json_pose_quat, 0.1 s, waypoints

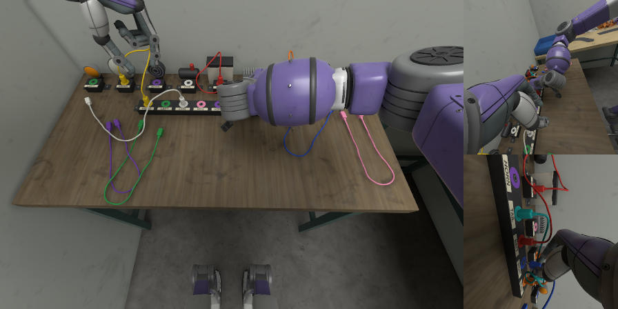R 575 -123 65, 21 -77 -60, 97 24 3, 1, tips 15 36 124, 16 59 124, 7 45 62, -10 43 56. L 452 158 264, -23 -11 -97, -42 91 0, 14, tips 14 -27 124, 15 -68 126, 7 -43 74, -10 -40 66. Base. Head 0 62. Camera 155 0 482, 47 0 -88, 0 -100 0
{"right": {"position": [0.575, -0.123, 0.065], "rotation": [0.360, 0.554, 0.701, -0.267], "gripper": 0.001, "thumb": [0.015, 0.036, 0.124], "index": [0.016, 0.059, 0.124], "middle": [0.007, 0.045, 0.062], "ring": [-0.010, 0.043, 0.056]}, "left": {"position": [0.452, 0.158, 0.264], "rotation": [0.124, 0.214, -0.969, 0.027], "gripper": 0.014, "thumb": [0.014, -0.027, 0.124], "index": [0.015, -0.068, 0.126], "middle": [0.007, -0.043, 0.074], "ring": [-0.010, -0.040, 0.066]}, "base": [0.000, 0.000, 0.000], "head": [0.001, 1.080]}

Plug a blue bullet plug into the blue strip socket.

{"right": {"position": [0.575, -0.124, 0.060], "rotation": [0.353, 0.555, 0.705, -0.266], "gripper": 0.000, "thumb": [0.017, 0.054, 0.117], "index": [0.019, 0.042, 0.118], "ring": [-0.010, 0.042, 0.056]}, "left": {"position": [0.452, 0.159, 0.264], "rotation": [0.122, 0.215, -0.969, 0.027], "gripper": 0.013, "index": [0.015, -0.067, 0.126], "middle": [0.006, -0.043, 0.074]}}
